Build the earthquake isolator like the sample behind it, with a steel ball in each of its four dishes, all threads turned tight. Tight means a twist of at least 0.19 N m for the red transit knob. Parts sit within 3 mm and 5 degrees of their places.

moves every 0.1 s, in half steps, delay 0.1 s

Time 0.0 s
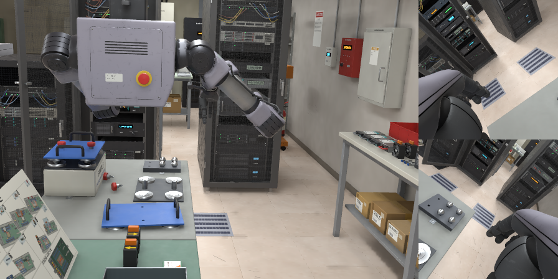C514 R496588716500600500492500600096t515488623i526605624m505606625r484606622l460602603e554575645 L382564756500600500508500400096t515512623i526395624m505394625r484394622l460398603e401572680

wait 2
Rr501490501l500498501
Rr504458494l505476507
Rr505437467l511447495
Rr503451447l512441467
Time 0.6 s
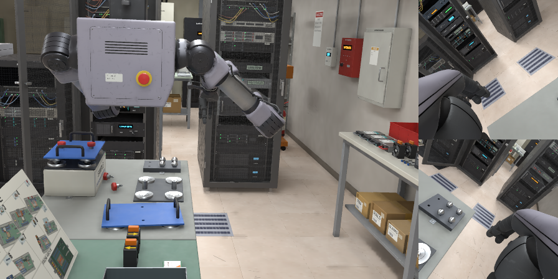C514 R496588716500600500492500600096t515488623i526605624m505606625r487574619l464585609e554575645 L382564756500600500508500400096t515512623i526395624m505394625r484394622l460398603e401572680

Rr501480455l507464454
Rl501492468
Rr500501493l499502486
Rl500501494
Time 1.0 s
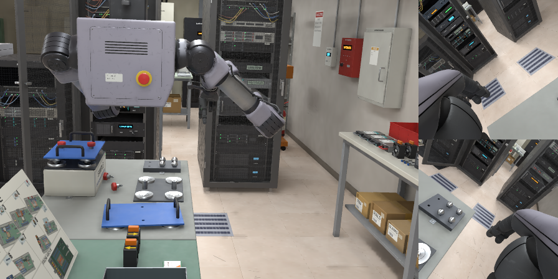C514 R496588716500600500492500600096t515488623i526605624m505606625r489540567l473537564e554575645 L382564756500600500508500400096t515512623i526395624m505394625r484394622l460398603e401572680

R500496500r500500499 L500496500
R500484500e500484500 L500484500e500484500
R500466500e500466500 L500466500e500466500
R500454500e499456502 L500452500e499454502
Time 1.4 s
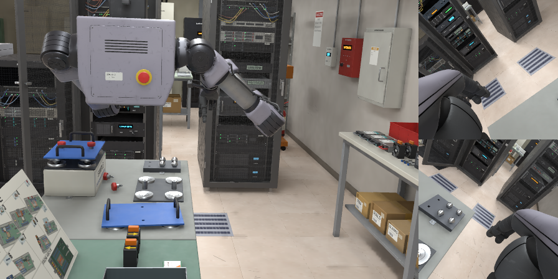C514 R495586716500600500492500600096t515488623i526605624m505606625r489540566l473537560e554574645 L382561756500600500508500400096t515512623i526395624m505394625r484394622l460398603e401571680

R500450500e500454506 L500450500e499452504
R500452500e501456504 L500452500e499454504
R500456500e499458502 L500458500e500458500
R500460500e500460500 L500460500e500460500
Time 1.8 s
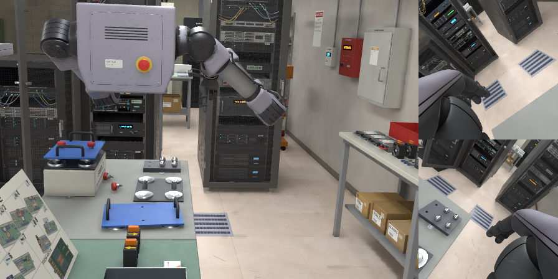C514 R495575716500600500492500600096t515488623i526605624m505606625r489540566l473537560e554564646 L382550756500600500508500400096t515512623i526395624m505394625r484394622l460398603e401561681

R500462500e501460498 L500462500e500462500
R499460502e500460500 L500460500e500460500
R500464500e499460498 L500464500e501462498
R500476500e498466491 L500474500e500468494
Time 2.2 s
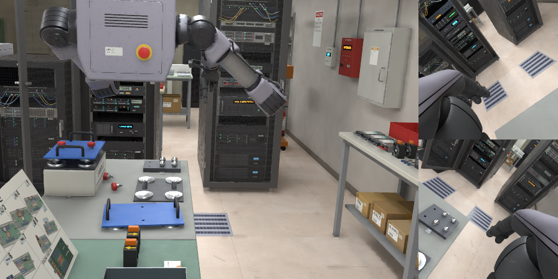C514 R495566717500600500492500600096t515488623i526605624m505606625r489540566l473537560e554555646 L382542756500600500508500400096t515512623i526395624m505394625r484394622l460398603e401552681

R500490500
hold
hold
hold
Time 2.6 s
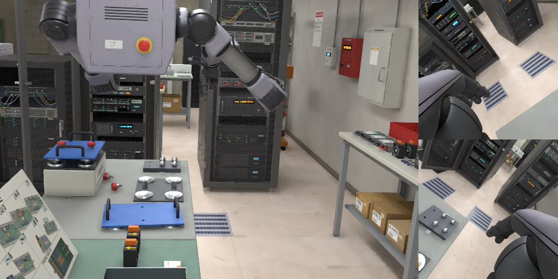C514 R495565716500600500492500600096t515488623i526605624m505606625r489540566l473537560e553551645 L382540756500600500508500400096t515512623i526395624m505394625r484394622l460398603e401548680

hold
hold
B502502498
B504506494
B507510490
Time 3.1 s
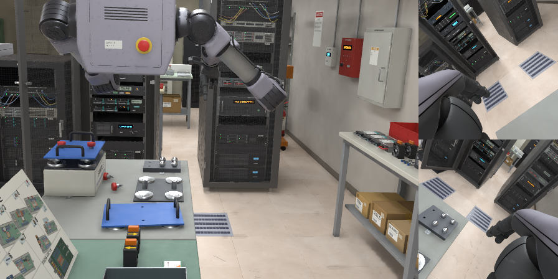C514 R495564717500600500492500600096t515488623i526605624m505606625r489540566l473537560e553551645 L382540757500600500508500400096t515512623i526395624m505394625r484394622l460398603e401548680

B509514486
B512518482
B515521478
B518525474
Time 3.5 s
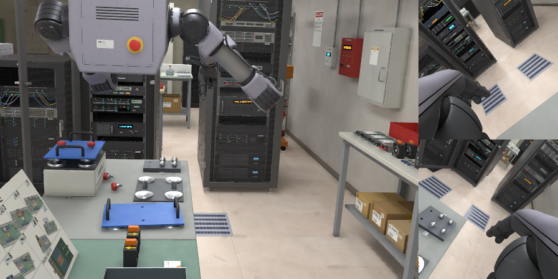C514 R493564718500600500497500600096t515488623i526605624m505606625r489540566l473537560e549551643 L382540763500600500503500400096t515512623i526395624m505394625r484394622l460398603e398548685

B521529470
B523532467
B526535463
B528538460
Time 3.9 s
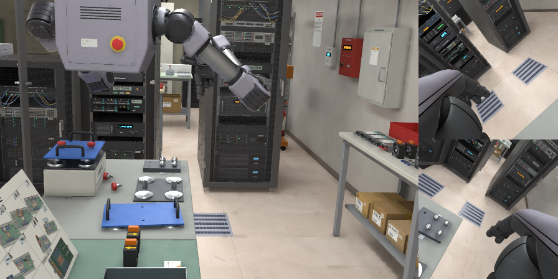C514 R490564720500600500506500600096t515488623i526605624m505606625r489540566l473537560e539551641 L383540776500600500494500400096t515512623i526395624m505394625r484394622l460398603e392548696

B530541458
B532544455
B534545452
B536547449
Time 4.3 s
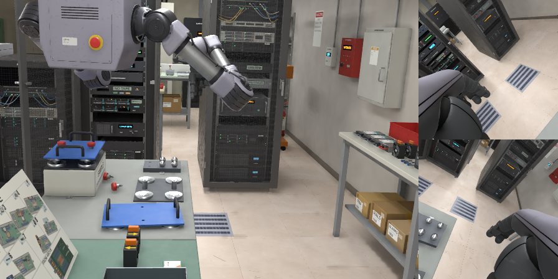C514 R485564725500600500519500598096t515488623i526605624m505606625r489540566l473537560e524551640 L387540794500600500481500402096t515512623i526395624m505394625r484394622l460398603e385548713

B538550447
B539552446
B541555442
B543557440
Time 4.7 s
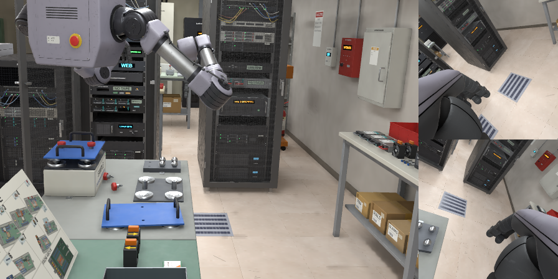C514 R481564731500600500535500594096t515488623i526605624m505606625r489540566l473537560e505551641 L395540815500600500465500406096t515512623i526395624m505394625r484394622l460398603e380548734

B543557440
B544558439
B545559437
B547560436
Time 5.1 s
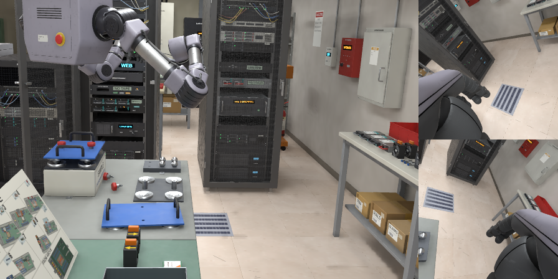C514 R476564738500600500552500586096t515488623i526605624m505606625r489540566l473537560e484551645 L407540836500600500449500414096t515512623i526395624m505394625r484394622l460398603e378548760

B547560436
B546560437
B546561436
B546560436
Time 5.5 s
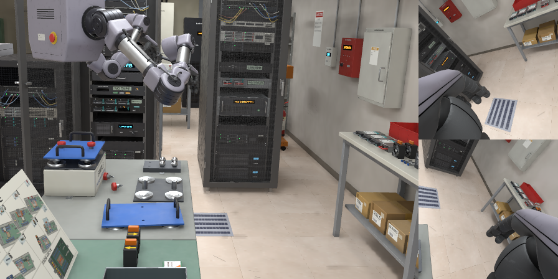C514 R474564747500600500567500574096t515488623i526605624m505606625r489540566l473537560e464551654 L425540857500600500433500426096t515512623i526395624m505394625r484394622l460398603e381548787

B545559437
B544557439
B543556441
B543556441
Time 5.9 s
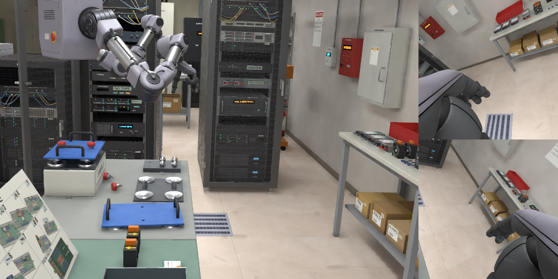C514 R472564756500600500580500560096t515488623i526605624m505606625r489540566l473537560e445551667 L445540873500600500420500439096t515512623i526395624m505394625r484394622l460398603e390548813

B541555442
B540553444
B538551446
B536548449
